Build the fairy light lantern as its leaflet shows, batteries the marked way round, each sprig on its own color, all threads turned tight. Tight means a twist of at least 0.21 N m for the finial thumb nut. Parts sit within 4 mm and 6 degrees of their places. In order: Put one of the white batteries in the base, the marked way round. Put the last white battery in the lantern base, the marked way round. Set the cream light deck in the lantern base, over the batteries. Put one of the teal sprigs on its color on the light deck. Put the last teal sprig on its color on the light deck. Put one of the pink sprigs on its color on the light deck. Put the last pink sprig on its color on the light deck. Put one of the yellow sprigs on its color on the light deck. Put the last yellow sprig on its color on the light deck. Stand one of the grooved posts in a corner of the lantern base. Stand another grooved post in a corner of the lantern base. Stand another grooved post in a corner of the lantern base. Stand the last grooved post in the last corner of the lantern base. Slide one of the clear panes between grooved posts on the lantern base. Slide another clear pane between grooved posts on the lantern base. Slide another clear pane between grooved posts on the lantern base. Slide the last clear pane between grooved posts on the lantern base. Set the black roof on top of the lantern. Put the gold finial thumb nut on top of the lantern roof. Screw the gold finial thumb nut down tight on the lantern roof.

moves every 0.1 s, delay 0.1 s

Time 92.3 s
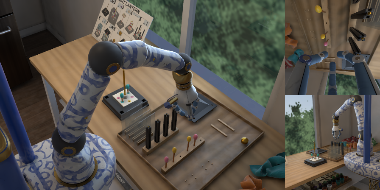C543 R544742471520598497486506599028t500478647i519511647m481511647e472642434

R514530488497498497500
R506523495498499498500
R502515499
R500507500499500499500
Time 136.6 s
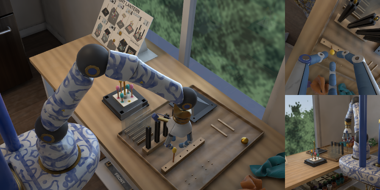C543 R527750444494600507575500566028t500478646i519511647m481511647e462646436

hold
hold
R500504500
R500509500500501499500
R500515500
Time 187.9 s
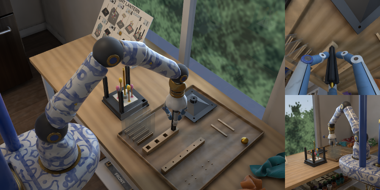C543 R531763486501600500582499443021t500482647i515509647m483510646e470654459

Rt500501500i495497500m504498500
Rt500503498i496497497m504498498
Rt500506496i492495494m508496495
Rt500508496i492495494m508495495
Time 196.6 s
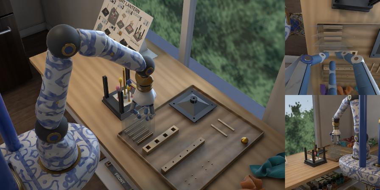C543 R499747478500600500598500519023t500481647i516510647m483509647e440637448

hold
hold
R500503501
R500508502500501499500
R500512502
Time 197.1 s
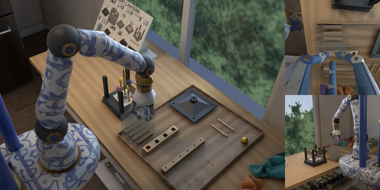C543 R499748478500600500598500519023t500481647i516510647m483509647e440637448

R499514501
R499513500499500500500
R500510500
R500505500500500499500
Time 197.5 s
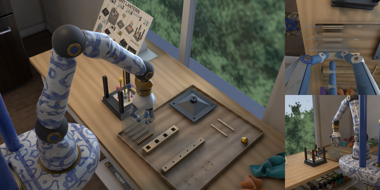C543 R499753479501600499598500519023t500481647i517510647m483509647e443638449

R500502500
hold
Rt500504500i497498500m503499500
Rt500506500i496497500m505498500
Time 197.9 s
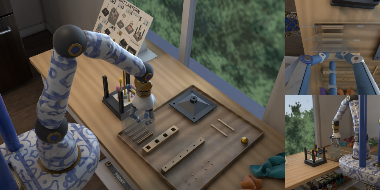C543 R499754479501600499598499519023t500481647i516510647m483509647e444638450

Rt500506500i495497500m505497500
Rt500506500i495497500m505497500
Rt500506500i495497500m505497500
Rt500506500i495497500m505497500
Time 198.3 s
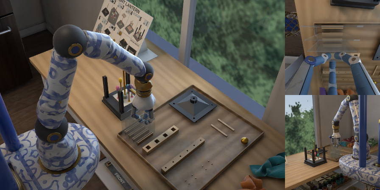C543 R499754479501600499598499518009t500488647i511507647m488507647e444638450

Rt500506499i495497499m506497499
Rt500501499i495497499m501499499
Rt500504498i497498498m505497497
Rt500507496i493497496m509494494
Rt500511495i490495494m513492492
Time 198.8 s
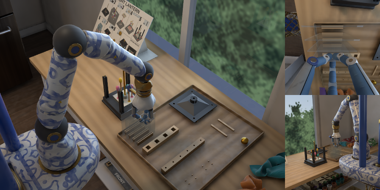C543 R499754479501600499598499518003t500492647i507504647m490506648e444638450

Rt500510495i490495494m514491492
Ri490495494
Rm512491493
Ri490494493
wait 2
R500495500
R500490500
R500486500
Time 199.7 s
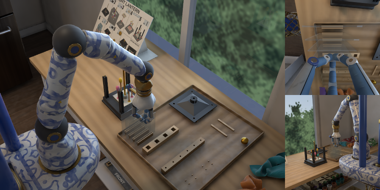C543 R499753479501600499598499518000t500493647i506503646m491506647e444638450

R501484500
R505486502
R511487505
R520485510
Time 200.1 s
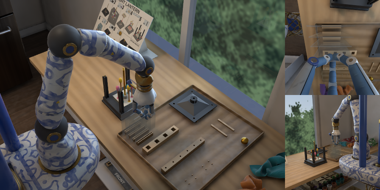C543 R501746480502600499598499518000t500493647i506503646m491506647e441637449

R528482516
R535478522
R537475527
R535473531
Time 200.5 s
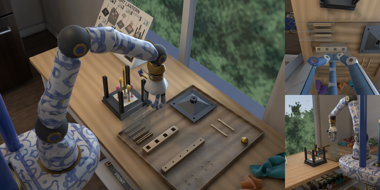C543 R513739487501600499598499518000t500493647i506503646m491506647e447640451

R529472535500501499500
R516472539501502497500
R502472541501503496500
R484472538500504496500
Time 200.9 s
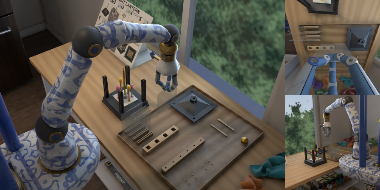C543 R523727502503600499599497516000t500493647i506503646m491506647e455644458

R471474534500503497500
R460477529501502498500
R455479524
R452481519500501499500
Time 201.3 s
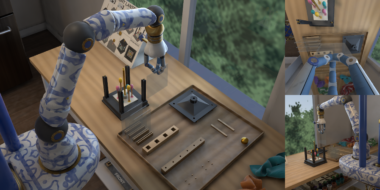C543 R510717515507600499599493512000t500493647i507503646m491506647e448642461

R452482516
R456485512
R463489509
R474494506
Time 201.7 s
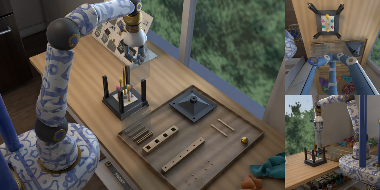C543 R491710522508600499599492512000t500493647i507503646m491506647e438638459

R484499503
R493504501
R498507500500500501500
R500506500
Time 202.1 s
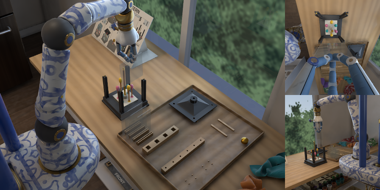C543 R485710523508600499599492512000t500493647i507503646m491506647e435637457

R501503500
hold
R500500500
hold
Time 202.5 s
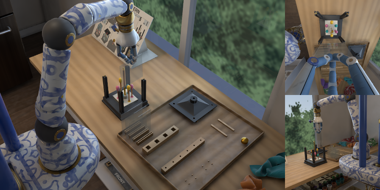C543 R485711523507600499599493512000t500493647i507503646m491506647e435637458

hold
R500502499500501500500
R500504498500503500500
R500506498500504500500
R500507499500503500500
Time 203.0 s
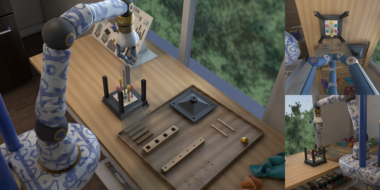C543 R485713523507600499599493509000t500493647i507503646m491506647e435637458

R500507499500502500500t500508496i490495494m513491492
R500506499
R499504499
R498502499
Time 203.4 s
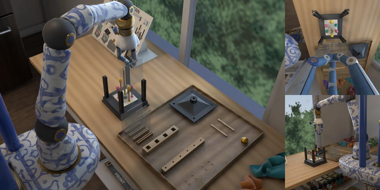C543 R485715523507600499600493507000t500493647i507503646m491506647e435637458

R499502500500500501500
R501502501499500502500
R503503502498500503500
R504504503498500503500
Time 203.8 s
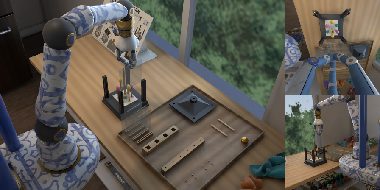C543 R485716523506600498600494507000t500493647i507503646m491506647e436638459

R503503502
R502501501499500501500
R501500500
hold
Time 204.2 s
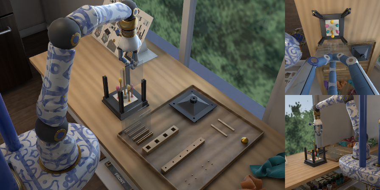C543 R486718523503600496600497507000t500493647i507503646m491506647e438639461

hold
hold
R500503501
R500508501
R500512501499500500500
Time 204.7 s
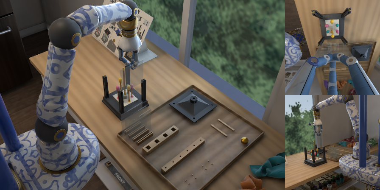C543 R486718524503600496600498507000t500493647i507503646m491506647e439639461

R500515501
R500521500
R500526500
R500530500
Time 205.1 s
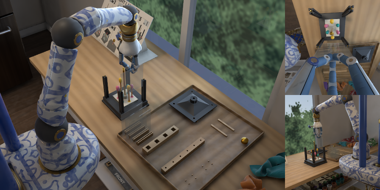C543 R486727524503600495600498507000t500493647i507503646m491506647e441641464

R500532500
R500531499
R499528499
R499522500500500499500
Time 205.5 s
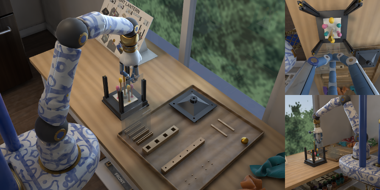C543 R486740524502600494600498507000t500493647i507503646m491506647e444643467

R500516500
R501512500
R500509500e506503501
R500504500
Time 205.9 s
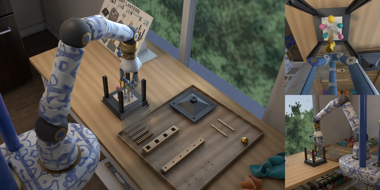C543 R486746524503600494600497507000t500493647i507503646m491506647e445644469

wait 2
R500500500
Rt500506497i492496496m510493494
Rt500502499i497499499m503498498
Rt500499500i501500500m499500500
Rt500499500i501501500m499501500
Rt500498500i502501500m499501500
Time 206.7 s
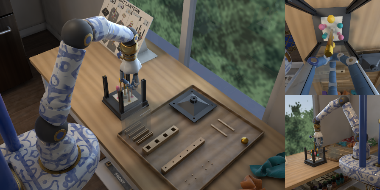C543 R486747524503600494600497507003t500492647i508503646m490507648e446644468

Rt500498500i502501500m498501500
Rt500493500i505503500m496502500
Rt500491499i507505500m494503499
Rm496502499
hold
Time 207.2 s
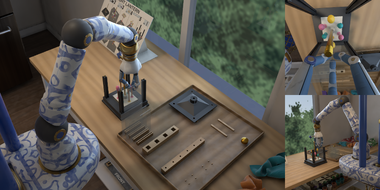C543 R486747524503600494600497507013t500485647i512506646m486509647e446644468

Rt500499500
Rm500499500
hold
hold
R500495500
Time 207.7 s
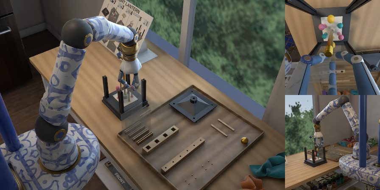C543 R486747524503600494600497507020t500482646i516509646m484509647e446644468

R500490499t500499500i501501500m499501500
R500488497
R500489493
R500488483
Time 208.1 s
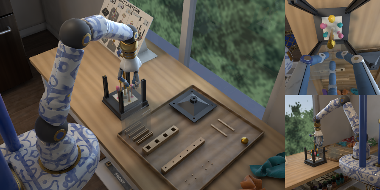C543 R486744523503600495600497507022t500481646i516509646m483509647e445643467

R502488472
R508493460501498501500
R514499451502495502500
R516506447502494502500
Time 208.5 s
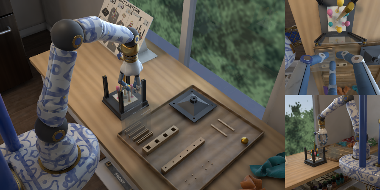C543 R488740510503600496600498509023t500481646i517510646m483510647e441639459

R515511448502494502500
R513512454502495502500
R510511462501496501500
R506508474500497500500
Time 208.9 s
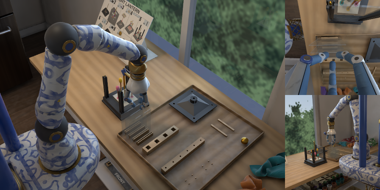C543 R493744489500600500599500517023t500481646i517510646m483510647e438637451

R503506485
R501503493
hold
R500500500500500500500
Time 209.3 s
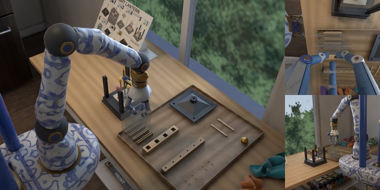C543 R494747483500600500598500519023t500481646i517510646m483510647e438637449

hold
R500500500
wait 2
R500503500
R500508501499500500500
R500513501
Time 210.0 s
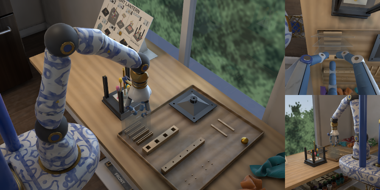C543 R494748483500600500598500519023t500481646i517510646m483510647e438637449

R499514501499501499500
R499513500
R500510500
hold
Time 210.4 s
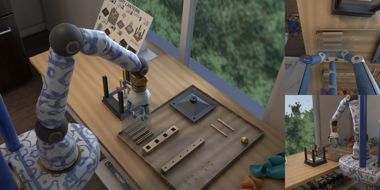C543 R494754484501600499598499518023t500481646i517510646m483510647e442638451

R500501500
Rt500502500i498499500m502499500
Rt500504500i496498500m504497500
R500500500
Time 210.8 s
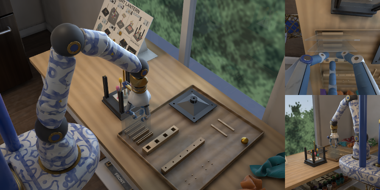C543 R494754484501600499598499518020t500483646i515509646m485509647e442638451

Rt500504500i496498500m505497500
Rt500504500i496498500m505498500
Rt500504500i496498500m505498500
Rt500504500i496497500m505497500
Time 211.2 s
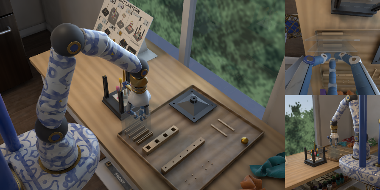C543 R494754484501600499598499518010t500487646i511507647m489506647e442638451

Rt500504500i496497500m505497500
Rt500499500i495497500m500500499
Rt500499500i495497500
Rt500502499i497499499m504497498
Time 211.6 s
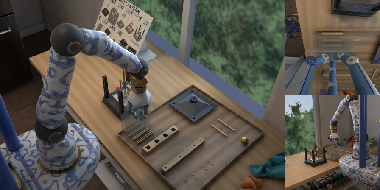C543 R494754484501600499598499518006t500488647i508504648m490506647e442638451

Rt500506498i494498496m509495496
Rt500509496i491496493m514492493
Rt500509496i489495493m515492492
hold
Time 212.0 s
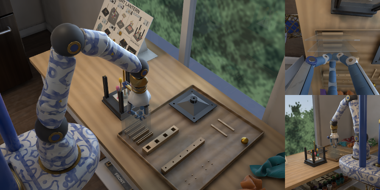C543 R494754484501600499598499518002t500491646i507502646m491505647e442638451

hold
R500495500
R500490500
R500486500
R501485500500499500500
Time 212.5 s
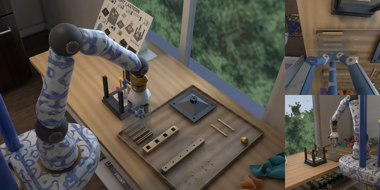C543 R494751484501600499598499518001t500491646i507502646m492505647e440637450

R503485502500497500500
R507484505501495500500
R512480510501491501500i490497494m513491491
R517474513500488500500
